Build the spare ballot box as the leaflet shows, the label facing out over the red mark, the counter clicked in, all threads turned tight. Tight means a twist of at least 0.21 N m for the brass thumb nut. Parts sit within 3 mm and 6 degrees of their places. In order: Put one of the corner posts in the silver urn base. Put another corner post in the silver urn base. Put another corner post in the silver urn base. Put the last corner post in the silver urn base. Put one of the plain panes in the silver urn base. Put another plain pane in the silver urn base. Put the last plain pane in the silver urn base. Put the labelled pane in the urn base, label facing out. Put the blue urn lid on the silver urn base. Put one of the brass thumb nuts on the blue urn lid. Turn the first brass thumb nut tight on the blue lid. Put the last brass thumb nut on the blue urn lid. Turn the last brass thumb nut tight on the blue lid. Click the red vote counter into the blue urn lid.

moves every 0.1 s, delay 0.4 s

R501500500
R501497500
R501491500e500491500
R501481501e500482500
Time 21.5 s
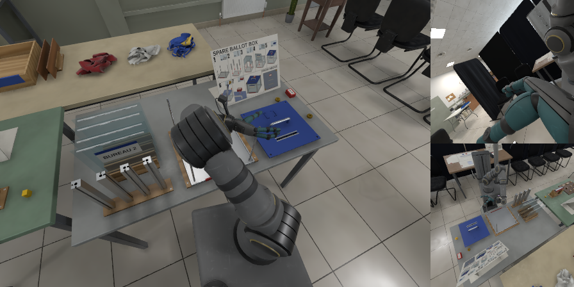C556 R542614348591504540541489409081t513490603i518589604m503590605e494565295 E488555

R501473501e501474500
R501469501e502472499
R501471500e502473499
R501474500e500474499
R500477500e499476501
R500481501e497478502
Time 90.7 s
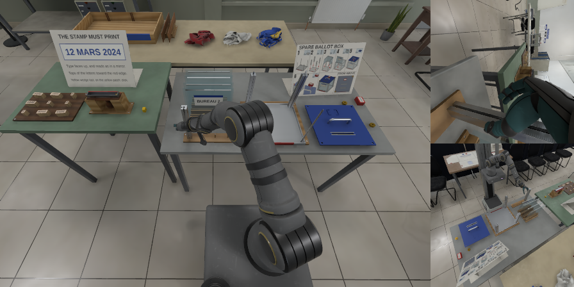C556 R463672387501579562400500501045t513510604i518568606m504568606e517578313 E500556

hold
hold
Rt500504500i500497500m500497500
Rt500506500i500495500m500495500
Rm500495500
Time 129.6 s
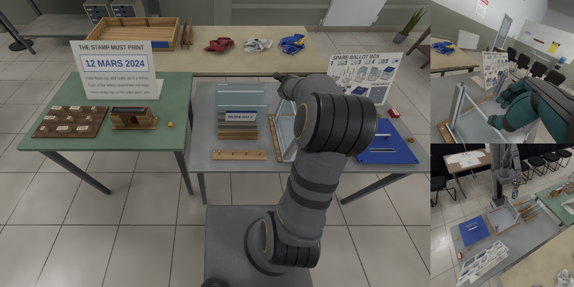C556 R578627391502591542592482535024t513521605i518558606m503557606e542553292 E500556

R468500507489483489500
R467500507490483489500
R467500507490483489500
R467500507490483488500
R468500507490484488500
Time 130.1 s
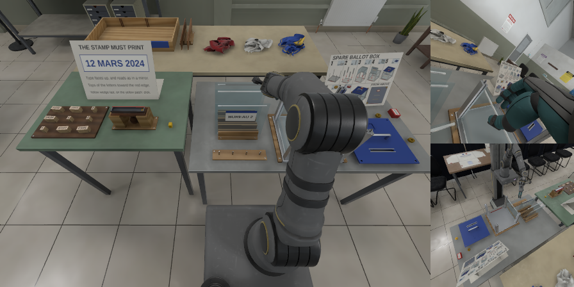C556 R564627393511595528575473560024t513521605i518558606m503557606e539553293 E500556

R468500507490484488500
R468501506489484488500
R467500506489483489500
R468500506489483489500
R467500506490483489500
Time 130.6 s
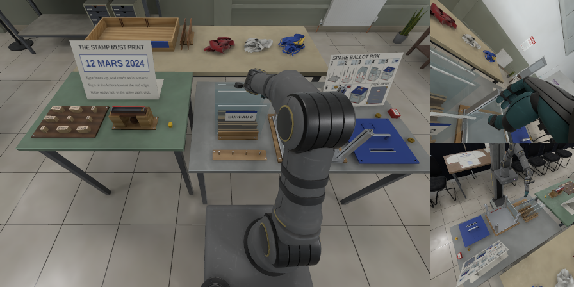C556 R550627396522596518553473581024t513521605i518558606m503557606e537554294 E500556

R467501506490484488500
R468501506490484488500
R469501506490484489500
R471500506491485490500
R477500504493488492500e498508509
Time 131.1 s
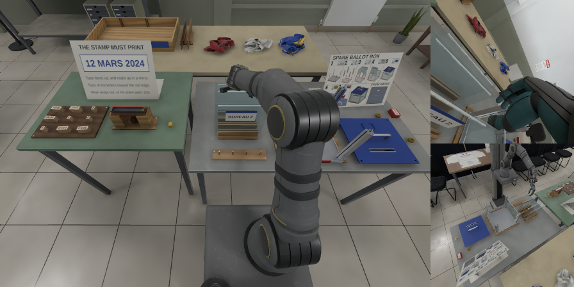C556 R536627398536593510525480595024t513521605i518558606m503557606e534557298 E500556

R483500503495491494500
R491500502497495497500
hold
hold
R501499500500500500500
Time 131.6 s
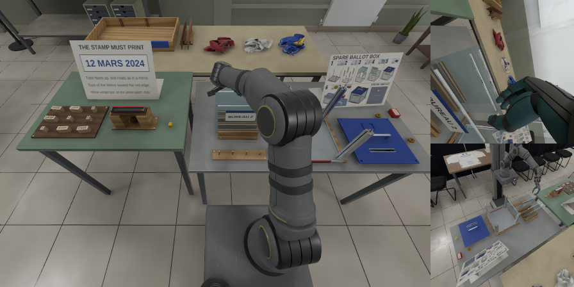C556 R523627400549587507502491600024t513521605i518558606m503557606e531560302 E500556

hold
B501500500
B509500500
R501500500 B523501499
B540501499
B552501499
B559501499
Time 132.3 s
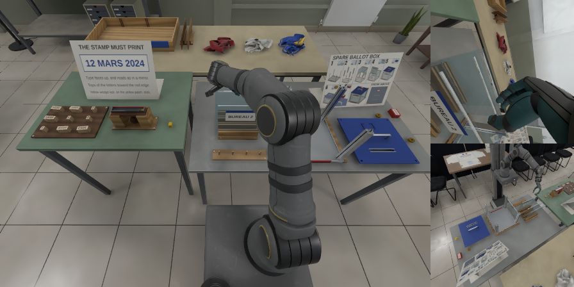C556 R522627401550586507498493600024t513521605i518558606m503557606e531561303 E500556

B559501498
B553501498
B541500499
B525500499
hold
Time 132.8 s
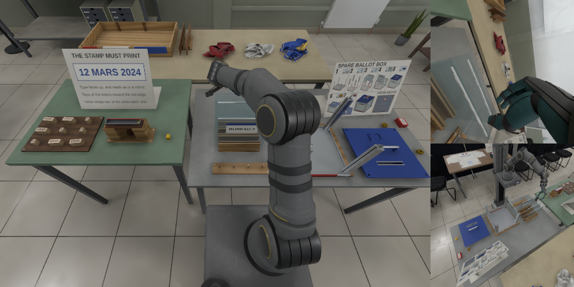C556 R522627401550586507498493600024t513521605i518558606m503557606e531561300 E500556

hold
hold
hold
hold
hold
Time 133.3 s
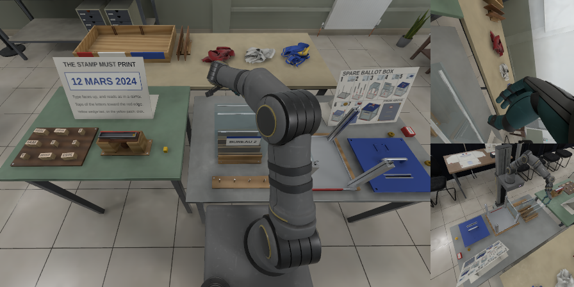C556 R522627400550586507499493600024t513521605i518558606m503557606e531561302 E500556

hold
R504511500
R508523501
R512538501
R514544502
R512544501
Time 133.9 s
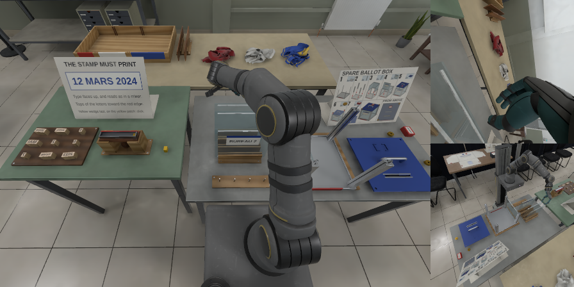C556 R522627401550586507498493600024t513521605i518558606m503557606e531561303 E500556

R510539501
R507531501
R506525501
R504515501
R502507500
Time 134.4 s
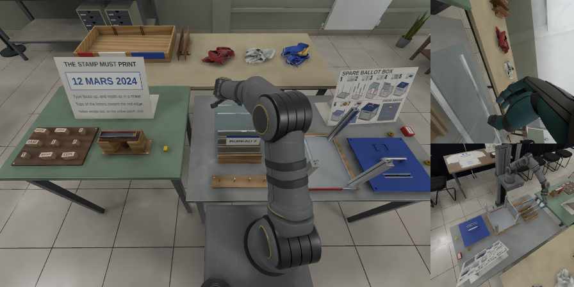C556 R527643401550586507499493600024t513521605i518558606m503557606e530565307 E500556

hold
hold
hold
Rt500504500i500496500m500497500
Rt500506500i500494500m500494500
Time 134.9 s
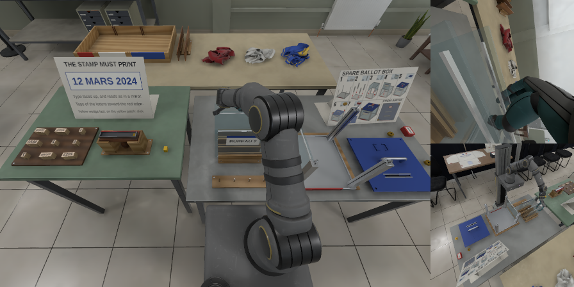C556 R528652401550586507499493600024t513521605i518558606m503557606e529569310 E500556

Ri500494500
Rt500505500i500494500m500494500
Rt500505500i500494500m500494500
Rt500505500i500494500m500494500
Rt500505500i500493500m500494500
Rt500505500i500494500m500494500
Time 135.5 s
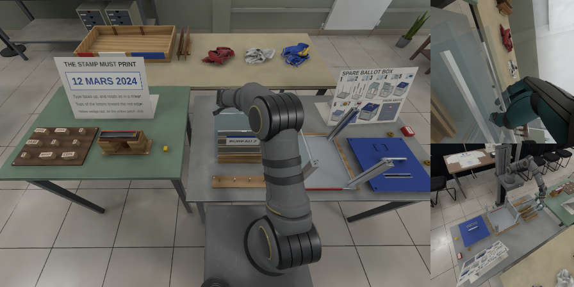C556 R528652401550586507499493600013t513526605i518552606m503552606e529568310 E500556

Rt500502499i499497499m500498499
Rt500509496i499494497m500497497
Rt501517493i499491495m501495496
Rt502520491i499489494m501494496
Rt502519492i499489495
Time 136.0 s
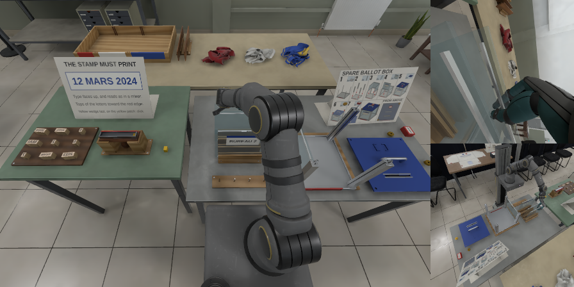C556 R528652401550586507498493600001t513531605i518544606m503545607e529568310 E500556

hold
hold
Rm500493497
Rt503517493
hold
hold
Rt502518493
Rt501518493
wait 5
R501488500
R501476500
R501461501501500501500
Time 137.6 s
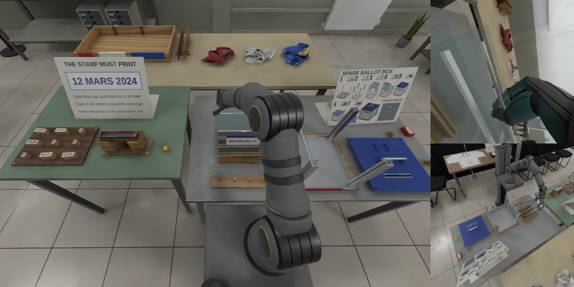C556 R528652401550586507499493600000t513533604i519544605m504545605e529568310 E500556

R500455500
R500458501
R500467500
R501481500
hold
hold
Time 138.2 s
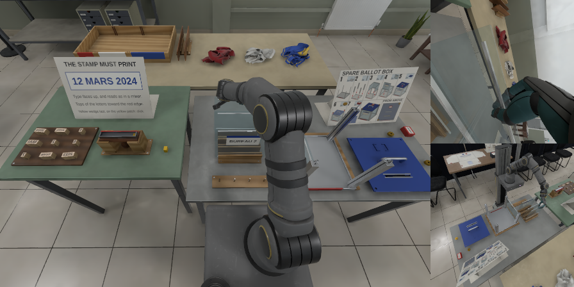C556 R528641402550586507498492600000t513533604i519544605m504545605e531564307 E500556

hold
R500497500
R501493500
R502483500
R504474500
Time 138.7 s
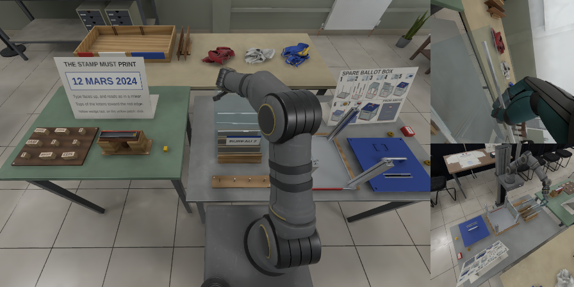C556 R528633402550587507498492600000t513533604i519544605m504545605e532562304 E500556

R506460500
R507451500
R508441500
R509437499
R513436499
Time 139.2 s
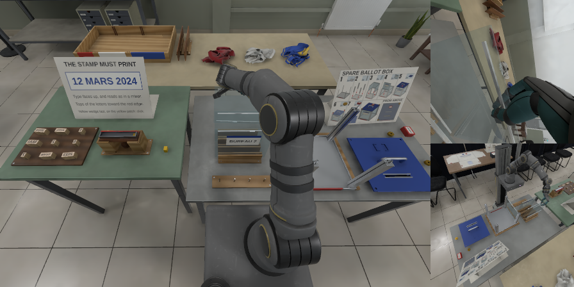C556 R529629402550587507498492600000t513533604i519544605m504545605e533561303 E500556

R517438499
R525446498
R534454497
R544467496
R554477495
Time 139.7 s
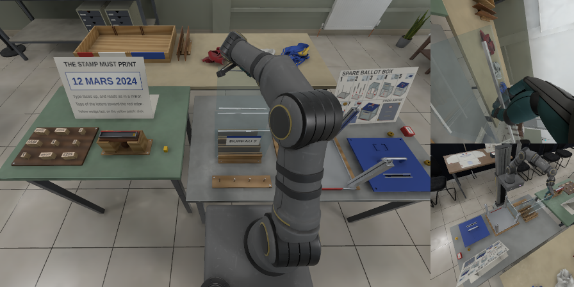C556 R532604402549587508498492600000t513533604i519544605m504545605e535556298 E500556

R561487494
R565493493500499499500e522496490
R567497493
R567499493
R567498493
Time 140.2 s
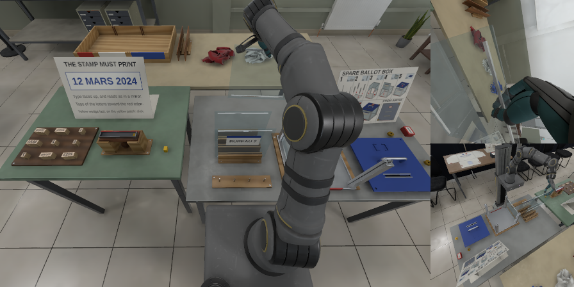C556 R547586401549587507498492600000t513533604i519544605m504545605e540554294 E500556

R567499493
R568499493
R567500493
R566500494500499500500
R563501494
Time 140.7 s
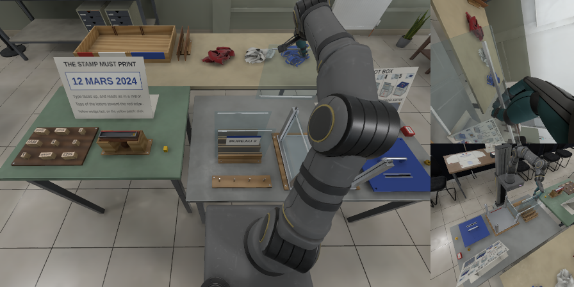C556 R576584398550586508497493600000t513533604i519544605m504545605e549553291 E500556

R557503494
R549505495
R537506496
R526506498500500500500
R515504498
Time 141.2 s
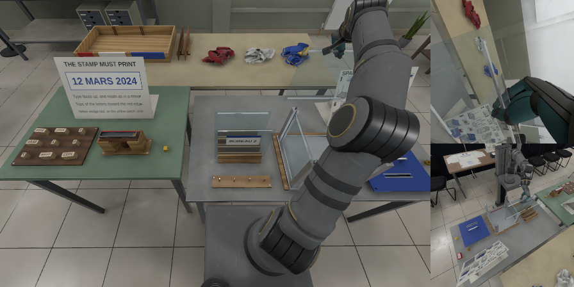C556 R605585396550586508496493600000t513533604i519544605m504545605e560557293 E500556

R507502499
R503500499
hold
hold
hold
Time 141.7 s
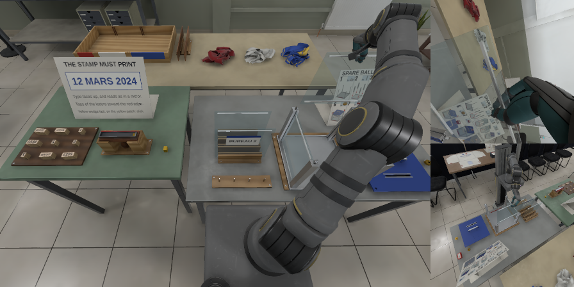C556 R621587394550586508496493600000t513533604i519544605m504545605e567563295 E500556

hold
R499499500
hold
hold
R499499499
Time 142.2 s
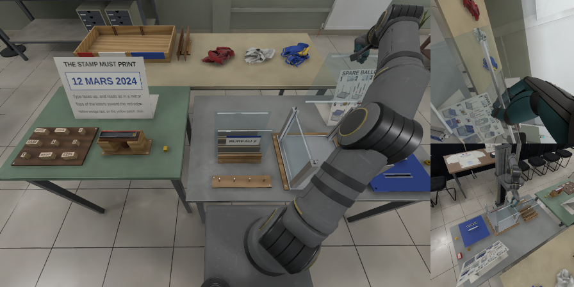C556 R622588394550586508496493600000t513533604i519544605m504545605e568563295 E500556

R499500499500500501500
R499502498
R499505499
R499507499500501500500
R499508499
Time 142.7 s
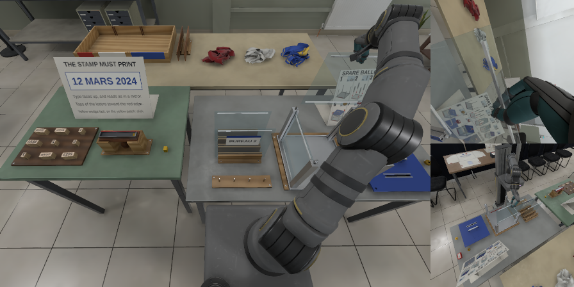C556 R622588394550586508496493600000t513533604i519544605m504545605e568563295 E500556

R500509500
R500507500
R500505500
hold
hold
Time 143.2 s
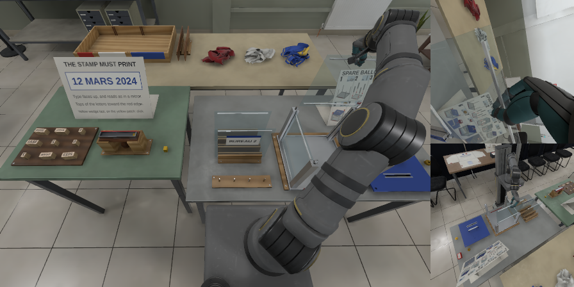C556 R622590393549587508497493600000t513533604i519544605m504545605e567562294 E500556

hold
hold
hold
hold
hold
